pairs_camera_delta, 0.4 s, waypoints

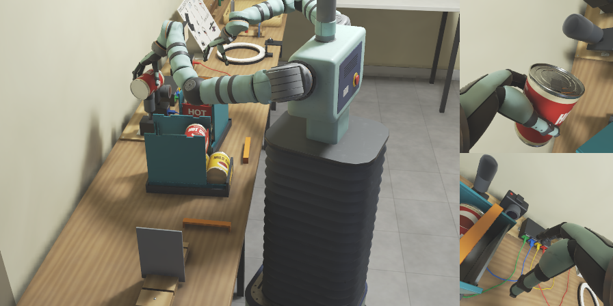R -56 -369 2298, 1 85 53, -88 -24 40, 81, tips 13 -10 103, 18 89 104, 3 90 105. L -296 -254 2046, -8 99 7, 89 11 -44, 68, tips 12 2 105, 18 -78 106, 3 -79 106. Base. Camera 1177, -1 -85 -53

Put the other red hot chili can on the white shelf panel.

R: position x=-1 y=+0 z=-1 rotation rx=+0.1 ry=+0.0 rz=+0.0 | L: position x=-2 y=-1 z=-1 rotation rx=+0.1 ry=+0.0 rz=+0.0 grip=-15 thumb thumb_x=+1 thumb_y=-47 thumb_z=-6 index index_x=-1 index_y=+36 index_z=-6 middle middle_x=+0 middle_y=+18 middle_z=-2 | base forward=-21 left=-19 turn_left=+5.3
